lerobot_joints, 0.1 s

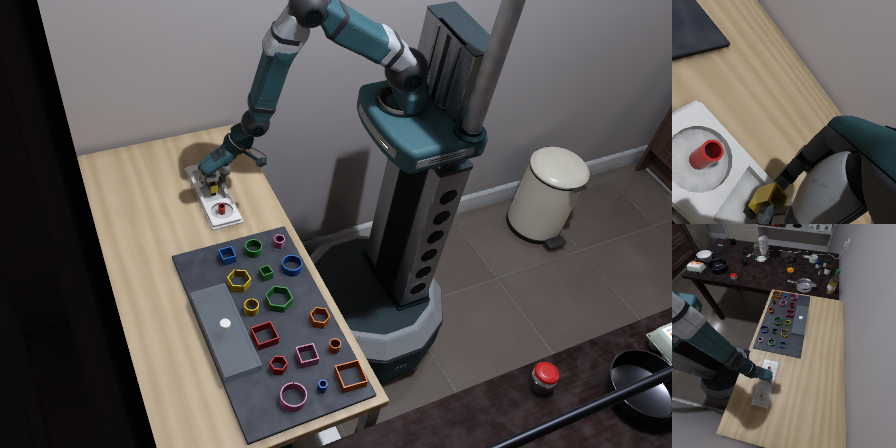R joints 11 49 119 -25 -14, 560 -95 854, 0 -15 -99, 100 -1 0, 8, tips 15 29 124, 16 60 126, 7 44 69. Torso joints 721. Base. Camera 1026 1269 2287, -37 -57 -73, -89 43 12
{"j1.pos": 11.4, "j2.pos": 48.8, "j3.pos": 118.5, "j4.pos": -25.2, "j5.pos": -13.8, "grip.pos": 9, "thumb_x.pos": 15.5, "thumb_y.pos": 28.6, "thumb_z.pos": 124.2, "index_x.pos": 15.6, "index_y.pos": 60.2, "index_z.pos": 125.5, "middle_x.pos": 6.7, "middle_y.pos": 43.6, "middle_z.pos": 68.6, "t1.pos": 721.0, "forward.pos": 0.0, "left.pos": 0.0, "turn_left.pos": 0.0}

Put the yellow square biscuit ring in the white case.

{"j1.pos": 11.7, "j2.pos": 49.3, "j3.pos": 118.3, "j4.pos": -25.8, "j5.pos": -14.2, "grip.pos": 0, "thumb_x.pos": 15.5, "thumb_y.pos": 32.0, "thumb_z.pos": 123.4, "index_x.pos": 16.5, "index_y.pos": 56.9, "index_z.pos": 124.6, "middle_x.pos": 6.6, "middle_y.pos": 43.5, "middle_z.pos": 68.8, "t1.pos": 721.1, "forward.pos": 0.1, "left.pos": 0.0, "turn_left.pos": 0.0}
